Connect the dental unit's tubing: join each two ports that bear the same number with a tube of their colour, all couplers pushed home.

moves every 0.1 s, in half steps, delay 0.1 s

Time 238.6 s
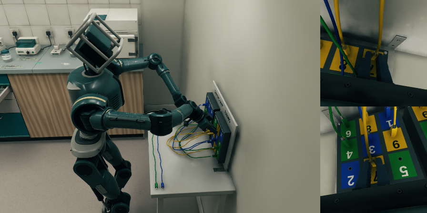C534 R580706504570571505492501600012e508641440 L575738569569572506492499600012e497654611

L494500500
hold
hold
R496500498500500500510 L494500500500500502510
R496500498500500500509 L492500499500500502509
hold
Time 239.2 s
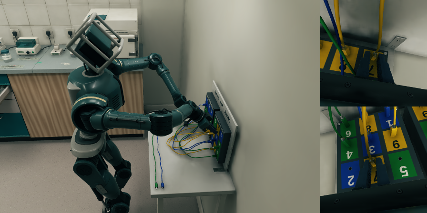C534 R580706504570571505493501600017e507641439 L574738569569572506492499600020e496654612

hold
R490492499 L492492499
R472478498 L472474498
R451472490500506500500 L450452496
R433478479500518500500 L434436495
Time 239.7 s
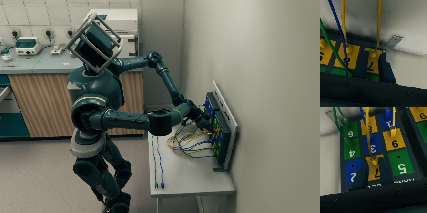C534 R576703503570571504493501600021e506640438 L569734569569572506492499600021e495652614

R426490467500528500500e489480485 L426440499500494500500
R427502461500532500500 L427456507500482500500
R427508455500534500500 L431474515500472500500e491480509
R427512451500536500500 L434486521500464500500
R428514449500536500500 L436490527500462500500
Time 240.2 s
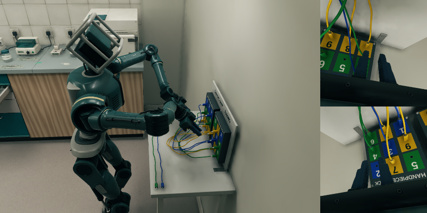C534 R557702494569571486519500598021e504636433 L551722570568572516478499598021e490644621

R428516447500536502500 L434490529500462500500
R428516447500536502500 L432488531500462500500
R428516447500536502500 L428488531500462500500
R430520445498536500500 L428490531500462500500
R432522445498536500500 L427490533500462500500
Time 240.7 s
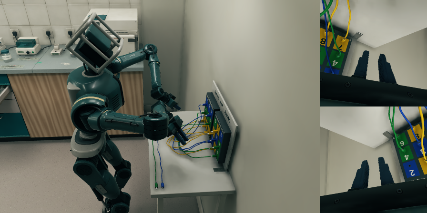C534 R537705480561571465549500587021e502638429 L533718578559572538446499584021e490643622

R434524447500536502500 L429490533500460500500
R438524447500536502500 L430492531500460500500
R439528450500534500500e498508496 L432498531500462500500
R443532452500534500500e500498500 L432504531500462500500e500506500
R447534454500534500500e500510496 L436508529500462500500e502492494
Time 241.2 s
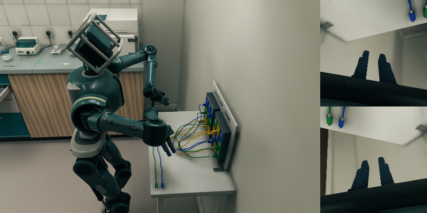C534 R520712466547571448574500567021e502642427 L514717587542571556420500560021e489646624

R451538456500536500500e499526490 L440512528500462500500e505492492
R455542459500536502500 L444520524502462500500e509496489
R459546463500536502500 L448528522502462500500e509510493
R464552467500534500500 L454538521500462500500e506522496
R470556474500534500500 L461550519498462500500e502536502
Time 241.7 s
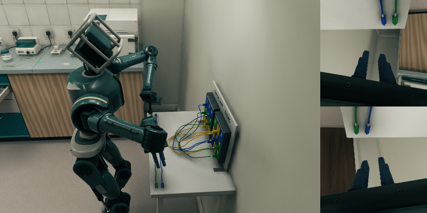C534 R507725454526571434593500537021e501651424 L497722594518571568403500526021e490647622

R475560480500534500500 L467562514498462500500
R481564485500534500500 L475572510500462502500
R489560489500530500500 L483572507500468500500
R492550493502522500500 L490562503500476500500
R496532498502514500500 L494542502498484500500
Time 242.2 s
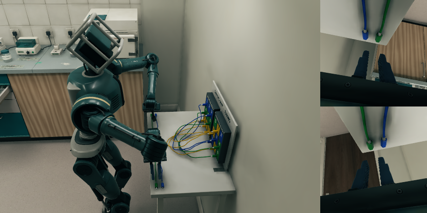C534 R503739450508570429599500512021e501660425 L491738597498570571400500498021e491658621

L498518500
R500502502500502500500 L500504500
L502500500500500500500
R500500500
hold
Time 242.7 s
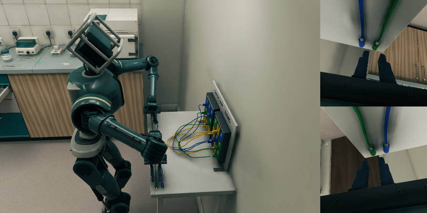C534 R503742450505571429600500507021e501663425 L491742597494571570400500492021e491662620

hold
hold
L500498500
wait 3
R502516498 L498514504
R502530498 L495528508
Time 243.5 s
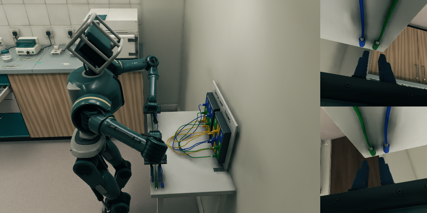C534 R503742450505571430600500507021e501663425 L491742597494571570400500492021e491662620

R500534498 L496534506
R500528500500498500500 L500530502
R500516500 L500518500
hold
hold
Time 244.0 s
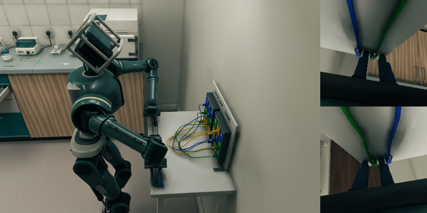C534 R503748450505571429600500508021e502667427 L490748598494570571400500492021e491666619

R500504500500500500479 L500504500498500500479
hold
hold
L504504500500500498500
hold
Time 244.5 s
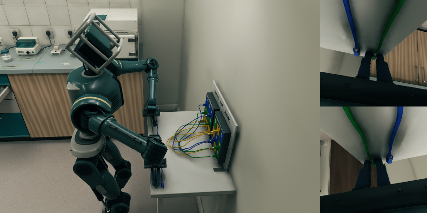C534 R502748450505570429600500508012e502667427 L490748598494571571400499492012e491666620

hold
R506478500502496500500 L506476500498504498500
R508450501502492500500 L508446499498510498500
R512420505502484498500 L510416497498520500500
R513404509502474498500 L515402493500530500500
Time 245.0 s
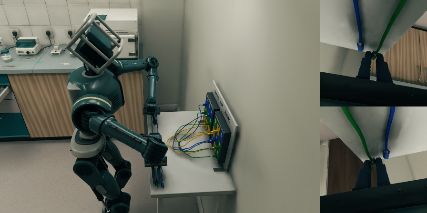C534 R504743450507571430599500511012e501664425 L491743597497571570400500495012e491662621

R523402518502468498500 L521404487498536498500
R528410524500464498500 L523418482498538498500
R532420534500464498500e503434508 L526432474500538498500
R531430540502464498500e505424520 L528444468500538498500
R533442546502464498500e504436524 L531454462498540498500
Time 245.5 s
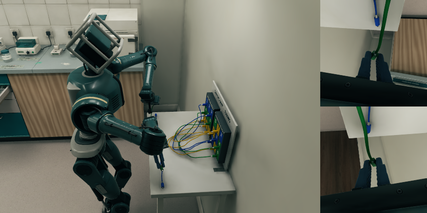C534 R510719456528572437592498538012e500647423 L496720593520572566404502527012e489646623

R534450553502462496500e503452520 L533460458496540498500
R536458559502462496500e505464520 L537466455496538496500
R538464563502462498500e506470525 L540472453498538496500
R539470565502464498500 L542480451498540498500
R537478567504464498500 L544486449496540498500
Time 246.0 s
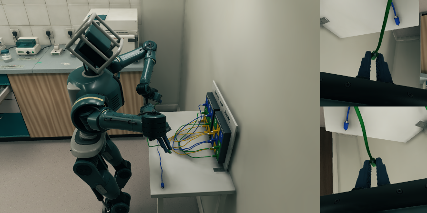C534 R519706470549573451574495567012e501634429 L506710582543573553419505559012e490637620

R539484569504462496500 L546494447496540498500
R539490571504462496500 L546500447498540498500
R541496571504462498500 L550508447498540498500
R543500571502464498500e511512517 L554516448496538498500
R547504570502464496500e511514515 L560526450496538498500
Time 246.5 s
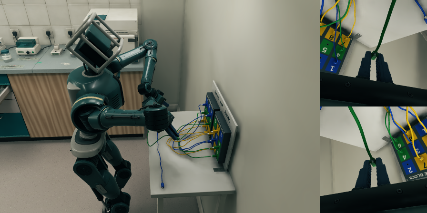C534 R529703488563573473547492588012e503631435 L518709568560573532446508584012e491634617

R553508570504462496500 L568532453498540496500
R563510567504462498500 L579536460498538496500
R574512563502464498500 L591536464496534498500e506516494
R586510556502468498500 L602530475496528500500
R595508549504470498500 L607524484498524500500
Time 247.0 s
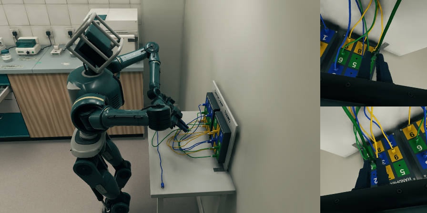C534 R545705507570572497515489598012e506635439 L537718557569572508477511597012e493638615

R599504539504476498500 L611516492498516500500
R598502531502480498500 L608510498498510498500
R581500520502486498500 L590506501498506500500
R559500512502492498500 L566502501
R534498506 L536500501
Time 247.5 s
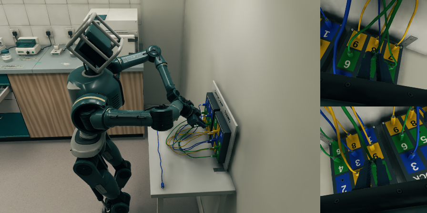C534 R571706517570571513494487599012e508639444 L567722554569572497492512599012e496642610

L512500501500500498500
R500500500500500500500
hold
hold
hold
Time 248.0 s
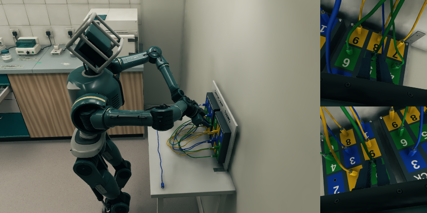C534 R573706518570570514493487599012e509640445 L570722554570571496492513599012e497643609

R508500499 L508500503e500494496
R516500499500500502500 L518500505498500500500e503496492
R518500501 L520500503
R516500503 L516500503
R514500501e501498508 L514500501
R518500497500500498500e502500506 L516502501
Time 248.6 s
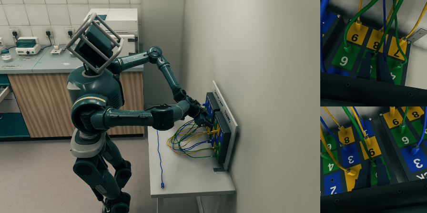C534 R576706518569571515493487599012e509640446 L573722555570571496492513599012e497642608

R526500500e502502506 L524500504
R536500501500502496500e503504512 L532500504500500496500
R540502501500502494500 L538502505
R544502499 L542502505500498494500
R540502501 L542502505
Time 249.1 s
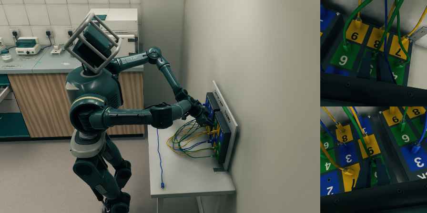C534 R579706518569571514493487599012e509640448 L575722555569572496492513599012e498643606

hold
hold
R538502499
R528502498 L524502504
R516502499502500494500 L512500503500500496500
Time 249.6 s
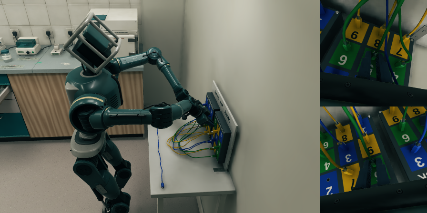C534 R579706518568572514493487599012e510640448 L576722555570572496492513599012e498643605

R506502498500500496500 L502500502500500498500
R498502498 L494500502500500500500
R498500496500500498500 L494500500
L494500500
R498500498
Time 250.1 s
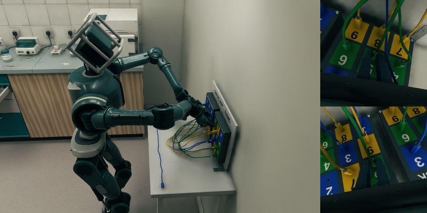C534 R579706518569571515492486599012e509640447 L576722555570571496492513599012e498643607

hold
R498500498500502500510 L492500501500500502510
R496500498500502500509 L492500501500500502509
R498500498
hold
R498498500 L498498500
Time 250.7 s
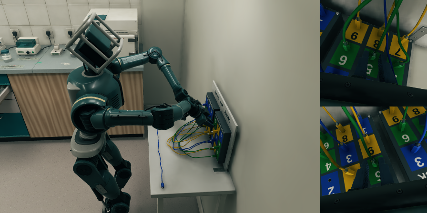C534 R578706518569570515493486599021e509640447 L575722555570572496492513599021e497643607

R478484496 L480482501
R459466491 L456462503
R437462477498508500500 L433444505500496500500
R424470466498520502500 L421442510500490500500
R423488454498530502500 L422464520502478500500
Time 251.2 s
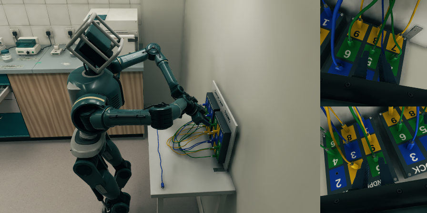C534 R571701515570571513495487599021e507636442 L566715556570572497491513599021e494637612

R428504445498536504500 L428488531504468502500e489480507
R430514437496538504500e493486489 L429502537502462504500e496486500
R433516431496540504500 L429504541502460504500
R433516429496540502500 L428504547504458504500
R433520427498540504500 L428504547504458502500
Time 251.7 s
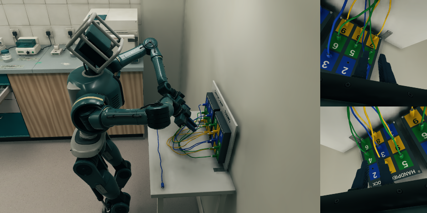C534 R551701501569572490526489596021e504632437 L547710564567573517464511593021e491632616

R433522425498540504500 L428506547504458502500
R435524425496540504500 L426508549502460504500
R437526425496540504500 L428508551502460504500
R441530426496540504500 L430510549504460504500
R443534428496538504500 L432516547504460504500
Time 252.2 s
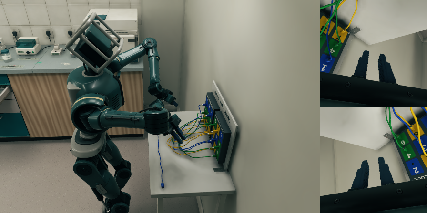C534 R532707479558573463561493579021e503635431 L526711578552573543430508571021e490633618

R447536432498538504500 L437520546504460502500e502512504
R450540436498540502500 L439524546504460502500
R454544439496540502500e499526486 L443530542504460504500
R458548443496538504500 L447536538502460504500
R464550447498538504500 L453542537502460502500
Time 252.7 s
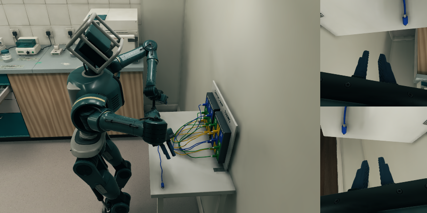C534 R520716463541573445583495556021e502641427 L511716588534573560411504545021e490637619

R467558456498538504500 L460550531502460502500
R473564462498538502500 L464558527504460502500
R478568472496538502500 L472570520502460504500
R483570479496536504500 L479576515502462504500
R491562487498530502500 L487568507502468502500
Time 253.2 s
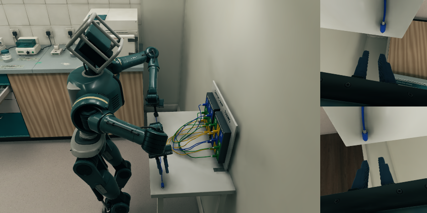C534 R512731452518571432597499524021e502653425 L500730596508571570401501510021e492649620

R494548494500522502500 L494552504502478500500
R498526498500512500500 L498528500500488500500
L498510500
hold
L500500500
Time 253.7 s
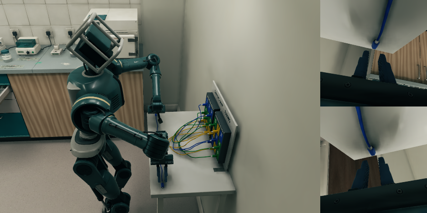C534 R510742450505570429600500507021e503660427 L498742597494570571400500492021e493658618

hold
hold
hold
R500498502
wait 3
R502516500 L502514502
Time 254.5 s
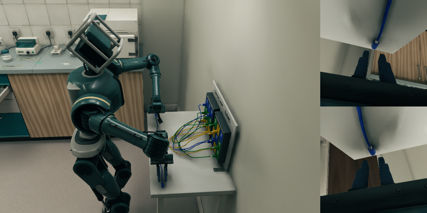C534 R510741450505571429600500507021e503660427 L498742597495571571400500492021e493658618

R502530500 L502530502
R500534498 L500534502
R500528498 L500528500
R500518500 L500518500
L500506500
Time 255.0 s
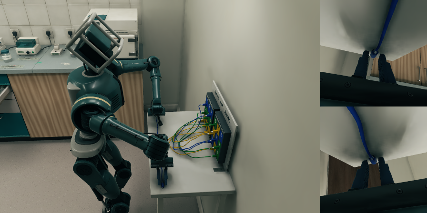C534 R511748450505570429600500507021e503664429 L498748598494571571400500492021e493662617

hold
R502502502502500500479 L500504500498500500479
hold
hold
hold
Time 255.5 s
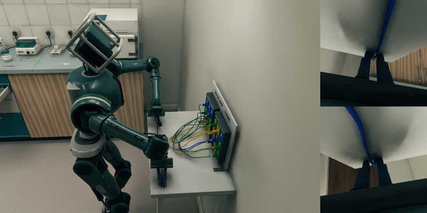C534 R510748450505571429600500507014e503664429 L498748598494571571400500492013e493662616

hold
R502502500
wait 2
R504478500500496500500 L506474500500506500500
R504450502500490500500 L508444499500510500500
R506422504500480500500 L512412497500520500500
